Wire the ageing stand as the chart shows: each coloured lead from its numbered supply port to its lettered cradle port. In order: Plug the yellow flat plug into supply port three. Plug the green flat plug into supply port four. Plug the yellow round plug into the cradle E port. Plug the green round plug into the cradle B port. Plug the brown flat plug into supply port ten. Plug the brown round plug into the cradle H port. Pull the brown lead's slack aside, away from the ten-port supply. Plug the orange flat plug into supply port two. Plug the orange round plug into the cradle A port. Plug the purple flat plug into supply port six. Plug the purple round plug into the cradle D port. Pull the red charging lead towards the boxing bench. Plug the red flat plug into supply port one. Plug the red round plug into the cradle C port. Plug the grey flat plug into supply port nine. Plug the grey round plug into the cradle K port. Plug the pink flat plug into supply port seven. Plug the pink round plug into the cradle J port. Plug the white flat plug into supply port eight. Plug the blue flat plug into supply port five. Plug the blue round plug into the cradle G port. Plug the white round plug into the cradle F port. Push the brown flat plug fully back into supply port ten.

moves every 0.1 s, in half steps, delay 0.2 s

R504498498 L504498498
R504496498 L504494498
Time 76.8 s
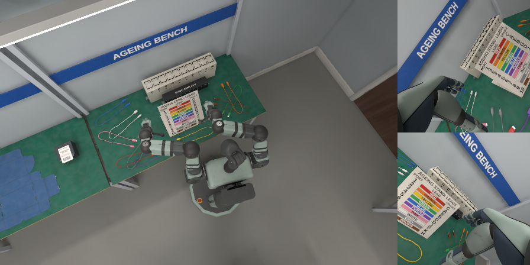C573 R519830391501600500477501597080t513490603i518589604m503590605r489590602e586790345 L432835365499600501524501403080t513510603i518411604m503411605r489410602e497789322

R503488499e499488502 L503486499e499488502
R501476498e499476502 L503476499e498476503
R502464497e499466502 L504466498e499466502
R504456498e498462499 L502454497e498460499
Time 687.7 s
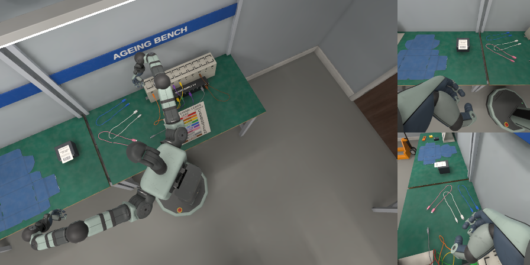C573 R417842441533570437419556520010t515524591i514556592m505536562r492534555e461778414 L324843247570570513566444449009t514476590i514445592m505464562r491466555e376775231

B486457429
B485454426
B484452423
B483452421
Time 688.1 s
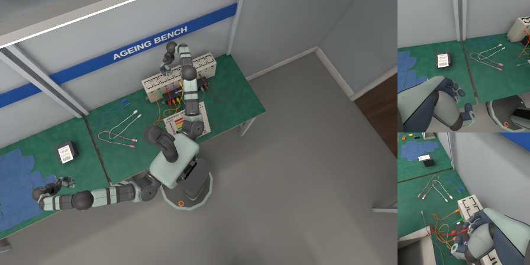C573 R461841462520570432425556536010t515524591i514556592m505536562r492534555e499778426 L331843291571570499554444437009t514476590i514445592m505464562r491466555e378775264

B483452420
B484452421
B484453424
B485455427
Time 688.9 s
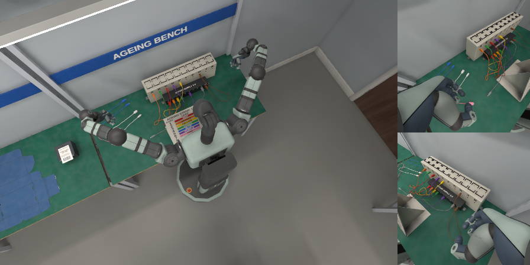C573 R580842473484570430451556567010t515524591i514556592m505536562r492534555e600778422 L384843386562570465517444419009t514476590i514445592m505464562r491466555e414775343

B491472455
B493477463
B495482471
B497488480
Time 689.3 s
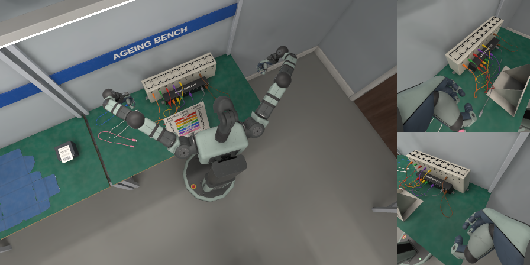C573 R613842465475570433461556573010t515524591i514556592m505536562r492534555e622778414 L407843407556570456505444417009t514476590i514445592m505464562r491466555e427775357

B498493489
hold
hold
hold
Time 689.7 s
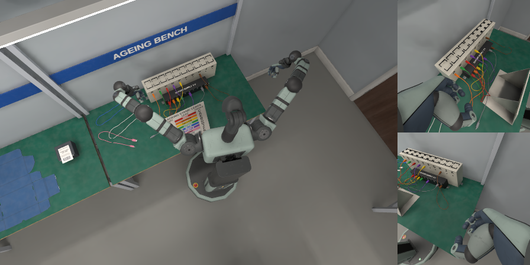C573 R628842460470570435466556576010t515524591i514556592m505536562r492534555e633778409 L418843415553570453500444417009t514476590i514445592m505464562r491466555e436775365

hold
hold
hold
L476500489502494500500
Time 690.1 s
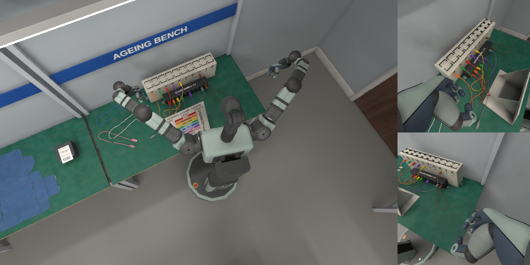C573 R627841460471570435466556576010t515524591i514556592m505536562r492534555e633778409 L418843415553570453500444417009t514476590i514445592m505464562r491466555e436775365

L443502478502486500500
L423510467504472501500
L416518464508458502500
L430522465509446504500
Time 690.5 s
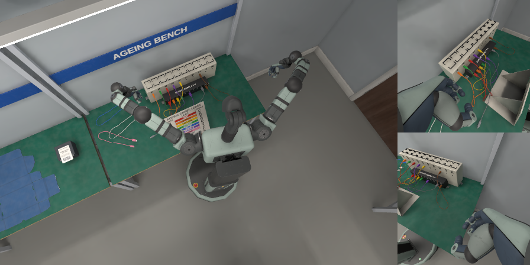C573 R628842460470570435466556576010t515524591i514556592m505536562r492534555e633778409 L412843413555571456504445417009t514476590i514445592m505464562r491466555e433777363

L451522471509440506500
L468522477507438508500
L478524479507438508500
L484524480506438509500
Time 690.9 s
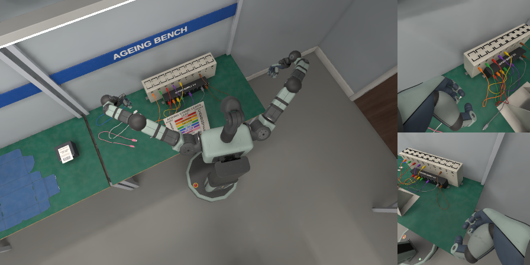C573 R627841460471570435466556576010t515524591i514556592m505536562r492534555e633778409 L396849407566574489542451424009t514476590i514445592m505464562r491466555e430776352

L488524481504438509500
L492526482504438511500
L494528482504440511500
L497528485502440511500e529474518
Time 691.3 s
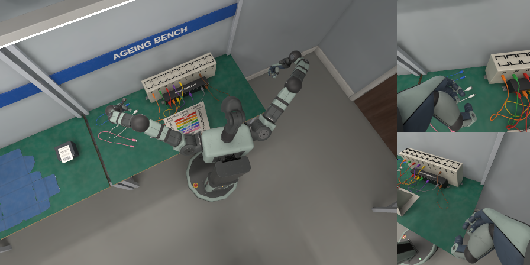C573 R628841460471570435466556576010t515524591i514556592m505536562r492534555e633778409 L392855404558578522576457451009t514476590i514445592m505464562r491466555e436767349

L501528486500438510500e535478544
L505528487500438510500e536484551
L507530487498438510500
L509532488496438511500
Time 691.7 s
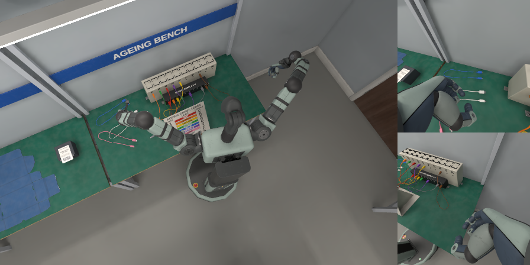C573 R628841460471570435466556576010t515524591i514556592m505536562r492534555e633778409 L391862401535582546593465491009t514476590i514445592m505464562r491466555e443762356

L509532486496438511500
L511532486496438509500
L513534488494438507500
L515536489492438507500
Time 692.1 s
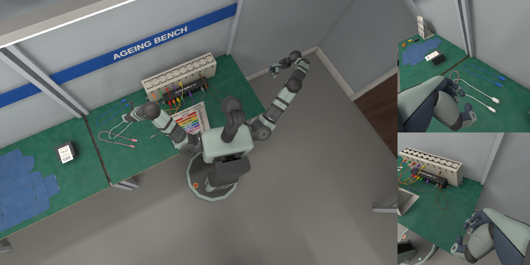C573 R628841460471570435466556576010t515524591i514556592m505536562r492534555e633778409 L391868400508584553591472531009t514476590i514445592m505464562r491466555e448762365

L517536487492438507500
L519538486491438506500
L521538486491438506500
L523540489491436504500
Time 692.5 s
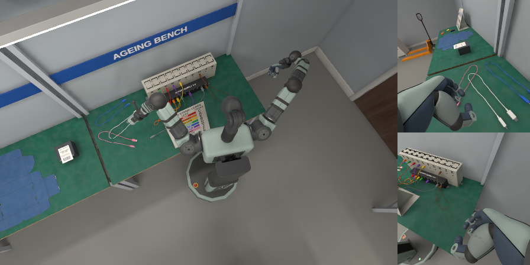C573 R628842460471570435466556576010t515524591i514556592m505536562r492534555e633778409 L394877397477587544564480574009t514476590i514445592m505464562r491466555e456772384

L525542489489436502500
L527546487489438502500
L532550486490440500500
L536554483490438498500
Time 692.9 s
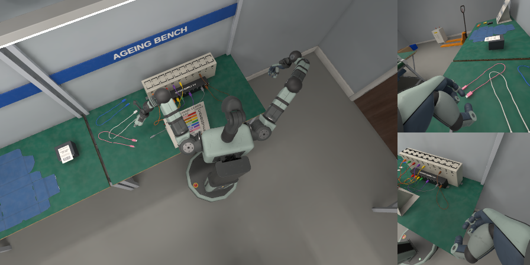C573 R628842460470570435466556576010t515524591i514556592m505536562r492534555e633778409 L399886394458588521522488597009t514476590i514445592m505464562r491466555e457784394

L543560481490438498500
L554572479491444496500
L562580477493450496500
L565576473495462497500
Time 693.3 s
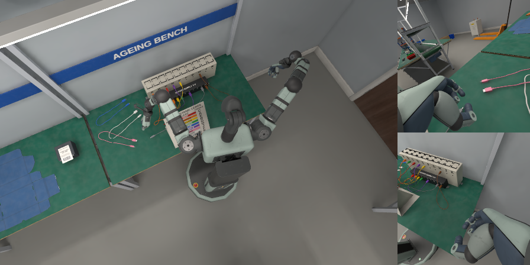C573 R628841460470570435466556576010t515524591i514556592m505536562r492534555e633778409 L408899390456589493475495597009t514476590i514445592m505464562r491466555e453800397

L561568474497476497500
L549554480498486498500
L536538483500490498500e488536491
L519520490500494498500
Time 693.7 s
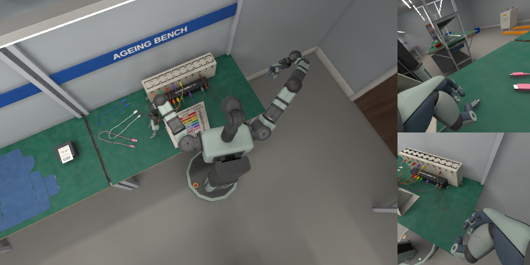C573 R628841460470570435466556576010t515524591i514556592m505536562r492534555e633778409 L422915384461590478451500587009t514476590i514445592m505464562r491466555e451813398

hold
hold
hold
L500498498
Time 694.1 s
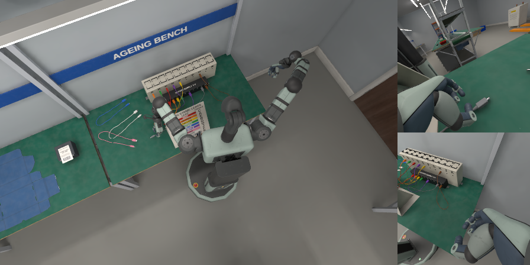C573 R628841460470570435466556576010t515524591i514556592m505536562r492534555e633778409 L426919383463590477448500585009t514476590i514445592m505464562r491466555e449816396

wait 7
L498500498
hold
L498500498
hold
hold
L497512495500498500500i500501500
L495526493500496500500t500497499i500504499m500500499r500500499e493538494
L493536492t500500499i500501500m500500501r501500500
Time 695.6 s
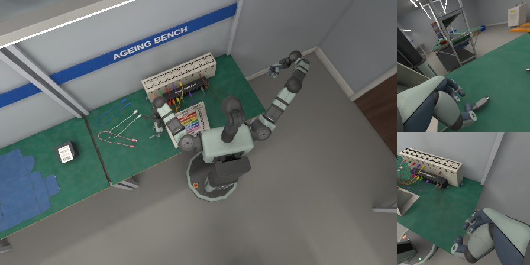C573 R628841460470570435466556576010t515524591i514556592m505536562r492534555e633778409 L425920383463590477447500585009t514476590i514445592m505464562r491466555e449817396

L493540492500498500500t500497499i500503499m500499500r500500499
L497536495t500501500i500499500m500500501r500500501
L501524496t500501501
L503512497
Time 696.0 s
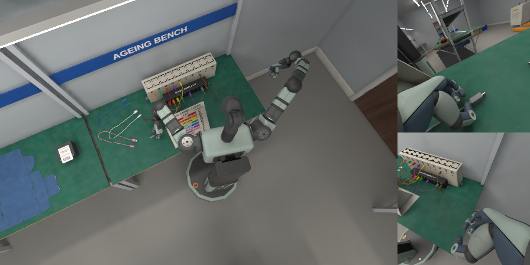C573 R628841460471570435466556576010t515524591i514556592m505536562r492534555e633778409 L424927382463590476446501584006t515474589i515447591m505464562r492466555e449824395

L500502498
hold
Lt499499501i500501501
Lt499496501i500504501
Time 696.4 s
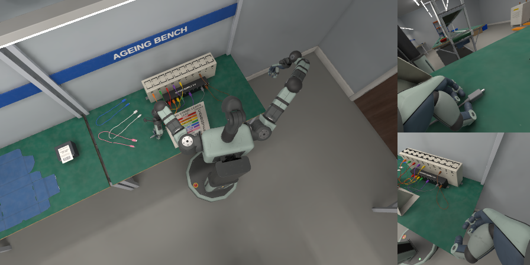C573 R628841460470570435466556576010t515524591i514556592m505536562r492534555e633778409 L424930382463590476446500584007t515475590i515446591m505464562r492466556e449827395

hold
Li500505500
Li501506500
hold
Lt500503500i501505500
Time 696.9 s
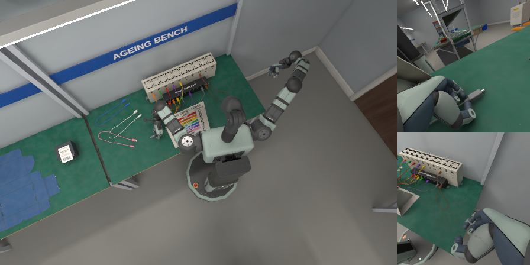C573 R628842460470570435466556576010t515524591i514556592m505536562r492534555e633778409 L424929382463590476446500584003t515473591i515450592m505464562r492466556e449827395

Lt499501499
Lt500497498i501504497m500499499r500500499
Lt500492497i501506496m500500498r500500497
Lt500489496i501508495m500500497
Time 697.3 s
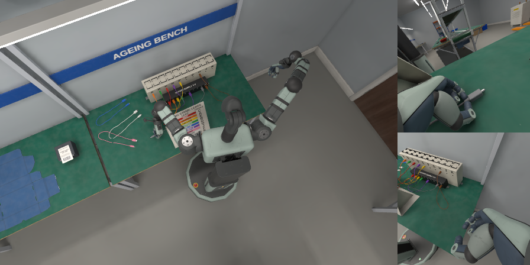C573 R628842460470570435466556576010t515524591i514556592m505536562r492534555e633778409 L424930382463590476446500584001t515473590i516456592m505464562r492466556e449827395

Lt500494498i500505498
Lm500500497r500500498
Lt501494498i500506497r500500498
Lt500492497m500500497r500500498
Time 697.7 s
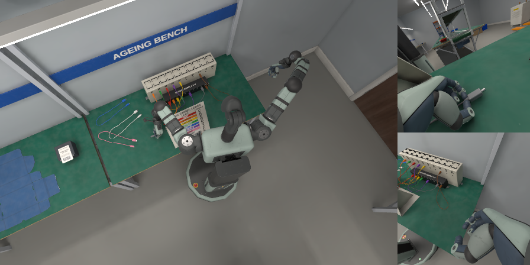C573 R628842460470570435466556576010t515524591i514556592m505536562r492534555e633778409 L424930382463590476446500584000t515471590i516457591m505464559r492466553e449827395

L500498498t501491496i502508495r500500498
L502480502t501490496i501509495m500500497r500500498
L503454507500502502500t501491496i501508495r500500498
L507428516499504504500t500494498i501505498m500500498r500499498
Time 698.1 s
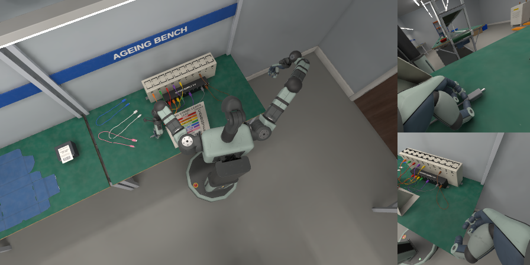C573 R628842460470570435466556576010t515524591i514556592m505536562r492534555e633778409 L425929382463590476446501584000t515470590i516457591m505464556r492466550e449827395

L509410526499508504500t500495498i501504498m500499498
L512400539497516505500r500499499
L514396548494524509500i501505497r500499499
L516400559493530515500t501493497i501506496
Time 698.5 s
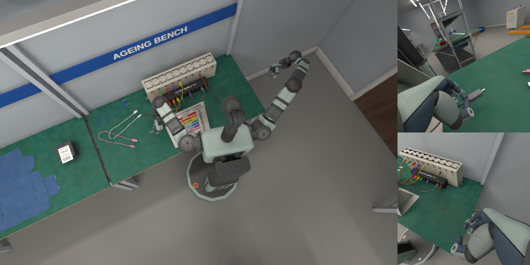C573 R628841460471570435466556576010t515524591i514556592m505536562r492534555e633778409 L426912387460589477450500587000t514470591i516457592m505463553r492465548e449814397

L518408567494534517500t501492497i501507496
L521418576494538517500t501491496i501508495
L522424578494538519500t501492496i501507496
L524432577496532518500t501493497r500499499
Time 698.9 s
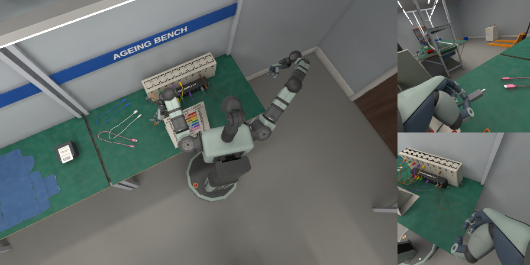C573 R628842460471570435466556576010t515524591i514556592m505536562r492534555e633778409 L430891402446583485473499596000t514470591i517457592m505463553r492464547e464799402

L524442571499524512500t501495497i500505497
L521456554501516506500
L517468534499508504500r500500501
L509482514r500501501
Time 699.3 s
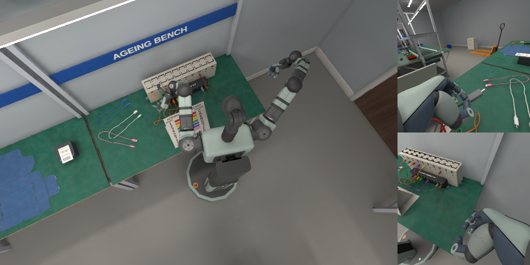C573 R628842460470570435466556576010t515524591i514556592m505536562r492534555e633778409 L436875421435576497496500600000t514470591i516457591m505463553r492463547e488796407

L502496502
hold
hold
hold
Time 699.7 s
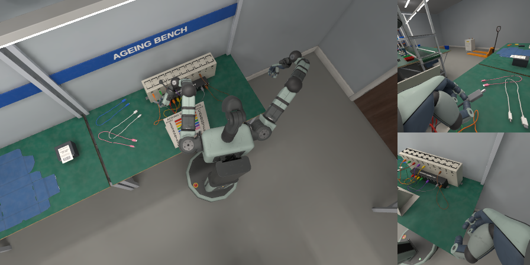C573 R628841460470570435466556576010t515524591i514556592m505536562r492534555e633778409 L437873423434575498497500600000t514470591i516457591m505463553r492464548e491796407

hold
hold
L497500493
hold
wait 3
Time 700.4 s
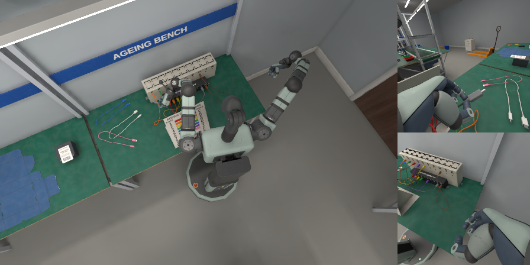C573 R628842460470570435466556576010t515524591i514556592m505536562r492534555e633778409 L437873423434575498497500600000t514470591i516457591m505463553r492464548e491796407

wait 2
L506482491502502500500
L514464484504502501500
L520456482506500501500
L523454480508502502500
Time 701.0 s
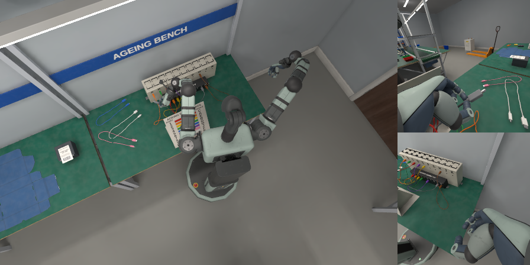C573 R628842460470570435466556576010t515524591i514556592m505536562r492534555e633778409 L439869422434575499498499600000t514470591i516457591m505463553r492464548e491791405

L525452479510504502500
L525454479512504503500
L525456479513502505500
L527456477513504505500
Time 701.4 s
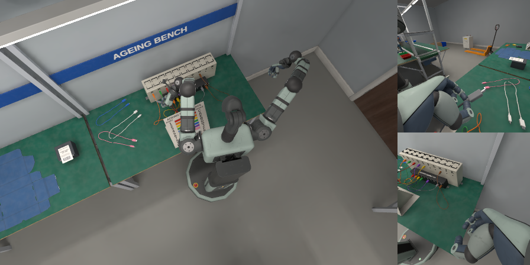C573 R628842460470570435466556576010t515524591i514556592m505536562r492534555e633778409 L444860419433574505500493600000t514470591i516457591m505463553r492464548e490781401

L529456478514504503500
L527456477516504503500
L527458477515504505500
L529458478513504505500
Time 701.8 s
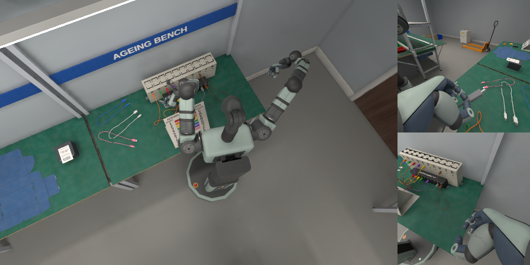C573 R628842460470570435466556576010t515524591i514556592m505536562r492534555e633778409 L451849415431570517504480598000t514470591i516457591m505463553r492464548e490766390

L529460478512504503500
L530460476510504502500
L530460476508502502500
L529460478506502501500
